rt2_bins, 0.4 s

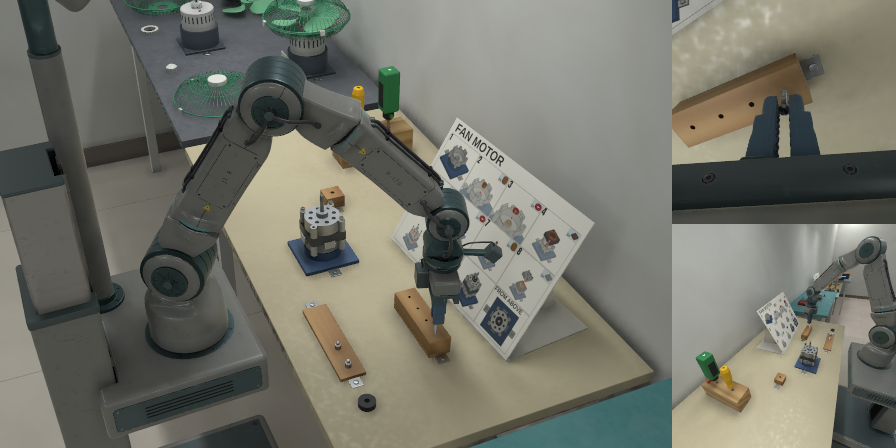R 472 -205 83, 0 0 -100, -34 -94 -1, 8. Base. Camera -139 -1171 1112, 32 74 -59, 92 -40 -1

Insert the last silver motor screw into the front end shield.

0 119 153 170 128 128 128 255 128 128 128
